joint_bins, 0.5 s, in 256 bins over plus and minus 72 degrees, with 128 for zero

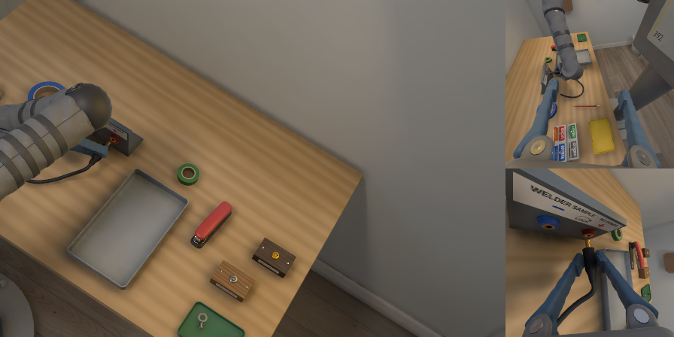R joints 96 19 -140 112 -164 111 56, 512 -278 67, 46 -64 -62, 3 -69 73, 23. L joints 47 45 -25 125 -96 102 -76, 365 87 368, -19 -81 -55, -93 33 -17, 124. Camera -179 -781 1508, 52 7 -85, 43 -88 19

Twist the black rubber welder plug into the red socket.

128 124 125 126 129 130 132 0 128 128 128 128 128 128 128 255
